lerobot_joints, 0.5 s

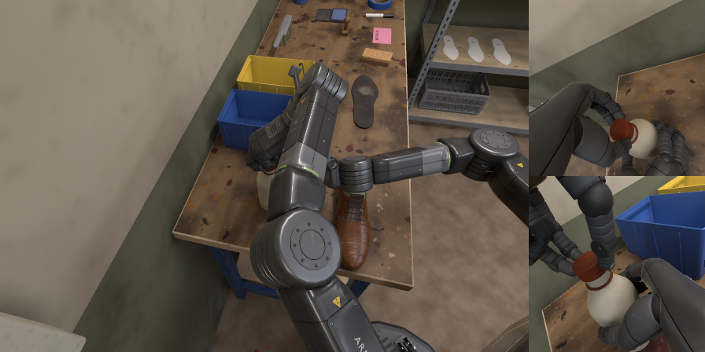R joints 90 20 -86 92 -146 44 -54, 608 110 91, 17 82 -54, 98 -20 0, 57, tips 15 11 124, 21 82 125, 4 85 125, -12 84 122, -28 78 109. L joints 122 3 -107 52 85 -111 113, 607 107 181, 0 0 -100, -28 -96 0, 25, tips 16 -27 124, 23 -67 125, 6 -66 125, -10 -43 56, -22 -42 51. Torso joints 219. Camera 228 308 721, 53 -26 -81, -51 -86 -6
{"right_j1.pos": 89.9, "right_j2.pos": 20.2, "right_j3.pos": -86.4, "right_j4.pos": 92.4, "right_j5.pos": -145.6, "right_j6.pos": 43.9, "right_j7.pos": -54.4, "right_grip.pos": 60, "right_thumb_x.pos": 15.3, "right_thumb_y.pos": 10.9, "right_thumb_z.pos": 124.3, "right_index_x.pos": 21.3, "right_index_y.pos": 81.8, "right_index_z.pos": 125.4, "right_middle_x.pos": 4.3, "right_middle_y.pos": 84.9, "right_middle_z.pos": 125.2, "right_ring_x.pos": -12.3, "right_ring_y.pos": 83.6, "right_ring_z.pos": 121.5, "right_little_x.pos": -27.8, "right_little_y.pos": 78.3, "right_little_z.pos": 109.4, "left_j1.pos": 121.5, "left_j2.pos": 2.5, "left_j3.pos": -106.9, "left_j4.pos": 52.4, "left_j5.pos": 85.1, "left_j6.pos": -111.1, "left_j7.pos": 113.3, "left_grip.pos": 26, "left_thumb_x.pos": 16.3, "left_thumb_y.pos": -26.7, "left_thumb_z.pos": 123.9, "left_index_x.pos": 23.1, "left_index_y.pos": -66.6, "left_index_z.pos": 125.1, "left_middle_x.pos": 5.6, "left_middle_y.pos": -65.9, "left_middle_z.pos": 124.8, "left_ring_x.pos": -10.1, "left_ring_y.pos": -43.4, "left_ring_z.pos": 55.8, "left_little_x.pos": -21.8, "left_little_y.pos": -41.5, "left_little_z.pos": 51.3, "t1.pos": 219.4}

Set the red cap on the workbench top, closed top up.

{"right_j1.pos": 89.8, "right_j2.pos": 20.1, "right_j3.pos": -86.4, "right_j4.pos": 92.2, "right_j5.pos": -145.6, "right_j6.pos": 43.8, "right_j7.pos": -54.4, "right_grip.pos": 45, "right_thumb_x.pos": 15.4, "right_thumb_y.pos": 51.8, "right_thumb_z.pos": 113.3, "right_index_x.pos": 20.3, "right_index_y.pos": 59.8, "right_index_z.pos": 121.4, "right_middle_x.pos": 3.9, "right_middle_y.pos": 69.9, "right_middle_z.pos": 122.1, "right_ring_x.pos": -12.5, "right_ring_y.pos": 78.0, "right_ring_z.pos": 121.0, "right_little_x.pos": -27.7, "right_little_y.pos": 78.2, "right_little_z.pos": 109.4, "left_j1.pos": 122.1, "left_j2.pos": 3.4, "left_j3.pos": -107.4, "left_j4.pos": 42.0, "left_j5.pos": 81.5, "left_j6.pos": -109.6, "left_j7.pos": 101.3, "left_grip.pos": 10, "left_thumb_x.pos": 18.4, "left_thumb_y.pos": -61.6, "left_thumb_z.pos": 109.0, "left_index_x.pos": 21.3, "left_index_y.pos": -49.0, "left_index_z.pos": 119.0, "left_middle_x.pos": 5.4, "left_middle_y.pos": -48.2, "left_middle_z.pos": 116.8, "left_ring_x.pos": -10.2, "left_ring_y.pos": -43.7, "left_ring_z.pos": 55.6, "left_little_x.pos": -21.3, "left_little_y.pos": -41.2, "left_little_z.pos": 51.7, "t1.pos": 219.3}
